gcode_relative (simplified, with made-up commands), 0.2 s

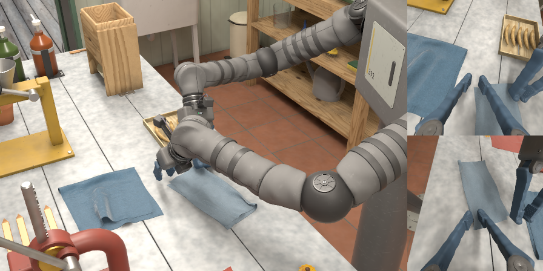R 558 -39 889, -6 65 -76, 86 43 29, 13. L 668 4 904, 30 -54 -79, -89 -45 -2, 18. Camera 640 1046 1701, -7 -83 -55, -99 10 -3

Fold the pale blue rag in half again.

T1 G91 G1 X-0.2 Y1.8 Z16.1 A-0.1 B0.7 C-2.5 S34.5
T2 G91 G1 X-7.1 Y13.2 Z20.6
